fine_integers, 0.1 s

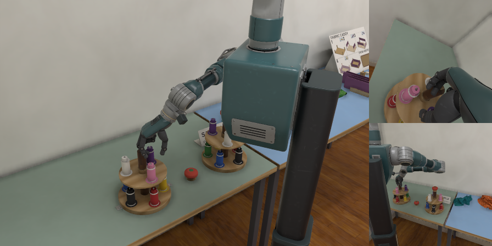R 395 -49 212, 0 1 -100, 82 57 0, 38, tips 15 18 125, 23 75 125, 6 68 123, -10 40 66, -21 39 59. Base. Camera -110 793 885, 36 -79 -50, -91 -41 -1
39475,-4884,21156,-14477,-27822,-117,3845,1508,1826,12458,2337,7527,12539,624,6815,12326,-1015,4016,6572,-2148,3895,5942,0,0,0

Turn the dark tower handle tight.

41555,-4309,20839,-14425,-27798,-3,4394,1511,1727,12458,2351,7494,12538,724,8015,12626,-1020,4006,6571,-2075,3910,5898,-7,20,10
